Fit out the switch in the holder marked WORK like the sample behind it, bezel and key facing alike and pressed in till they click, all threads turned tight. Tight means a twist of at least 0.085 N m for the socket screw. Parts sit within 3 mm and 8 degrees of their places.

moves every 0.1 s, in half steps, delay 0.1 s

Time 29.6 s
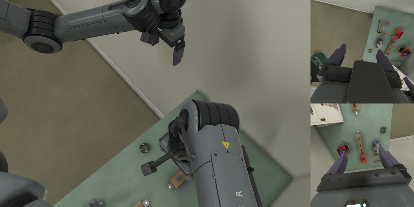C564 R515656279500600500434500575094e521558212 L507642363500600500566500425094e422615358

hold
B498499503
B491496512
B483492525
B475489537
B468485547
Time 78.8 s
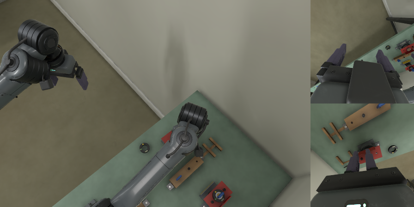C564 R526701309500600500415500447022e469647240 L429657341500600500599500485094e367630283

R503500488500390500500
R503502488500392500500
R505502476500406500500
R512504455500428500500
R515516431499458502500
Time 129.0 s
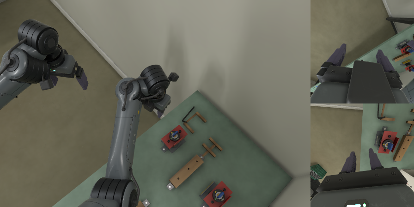C564 R498690332500600500582500443040e475641253 L429657341500600500599500485094e367630283

hold
hold
hold
hold
hold
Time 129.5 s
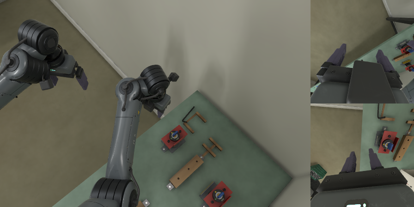C564 R499690332500600500582500443040e475641253 L429657341500600500599500485094e367630283

done
